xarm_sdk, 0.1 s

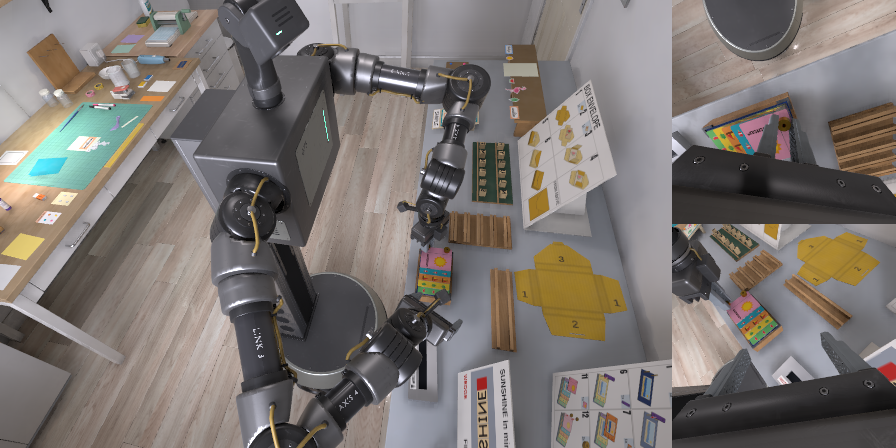R 442 -207 168, 34 62 -71, 87 -49 -1, 98. L 403 36 78, 0 0 -100, 54 84 1, 16. Base. Camera 397 -610 1018, -24 57 -79, 96 24 -12
right.set_servo_cartesian([442.1, -206.7, 168.2, -179.5, -45.1, 60.6])
right.set_gripper_position(758)
left.set_servo_cartesian([403.2, 36.2, 78.1, 179.7, 0.0, 147.5])
left.set_gripper_position(127)
base.move(0.0, 0.0, 0.0)

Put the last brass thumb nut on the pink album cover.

left.set_servo_cartesian([403.4, 36.1, 75.0, 179.7, 0.1, 147.5])
left.set_gripper_position(82)
